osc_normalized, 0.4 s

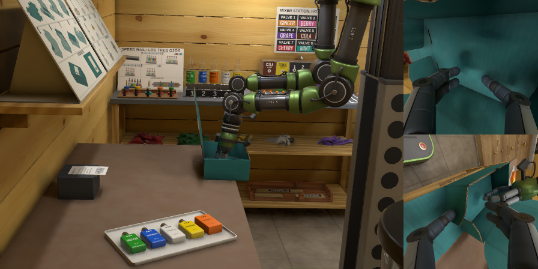R 415 -125 875, 17 74 -65, 15 63 76, 55, tips 0 -37 146, 12 35 147, -12 35 147. L 468 18 832, 14 -47 -87, 10 88 -46, 39, tips 0 28 145, 12 -28 147, -12 -28 147. Base. Camera 629 1788 1422, -5 -96 -27, -100 4 3

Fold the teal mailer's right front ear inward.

[-0.075, 0.350, -0.027, -0.020, 0.005, 0.427, 0.13, 0.000, 0.000, 0.000, 0.000, 0.000, 0.000, 0.000, 0.000, 0.000, 0.002, 0.000, -0.001, 0.000, 0.000, 0.000, -0.12, 0.000, 0.000, 0.000, 0.000, 0.000, 0.000, 0.000, 0.000, 0.000, 0.000, 0.000, 0.000]
